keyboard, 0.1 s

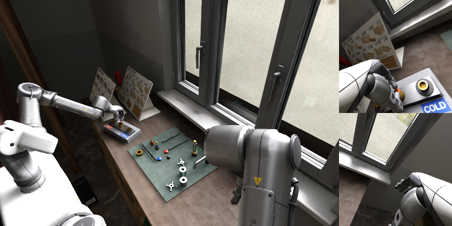R 193 466 308, 0 100 1, 96 0 27, 104, tips 9 -10 133, 25 112 135, 7 113 135, -11 113 131. L -374 803 1078, 0 100 -1, -43 -1 -90, 1, tips 18 -38 123, 19 -64 125, 7 -48 70, -11 -45 62. Base. Camera 1690, -3 57 82, 100 5 0

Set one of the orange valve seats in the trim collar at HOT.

L> a16 r2 w15 e1 x1
